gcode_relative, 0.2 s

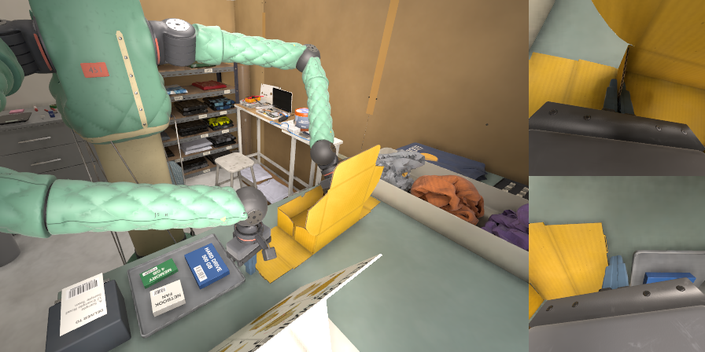R 715 139 12, 1 0 -100, 24 -97 0, 0. L 698 543 32, 65 7 -76, 11 -99 0, 2. Base. Camera 1095 -70 560, -71 47 -51, 55 83 0

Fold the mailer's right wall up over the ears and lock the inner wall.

T1 G91 G1 X-0.7 Y5.0 Z0.0 A0.1 B0.1 C-0.2 S0.0
T2 G91 G1 X0.0 Y0.0 Z0.0 A0.0 B0.0 C0.0 S0.0
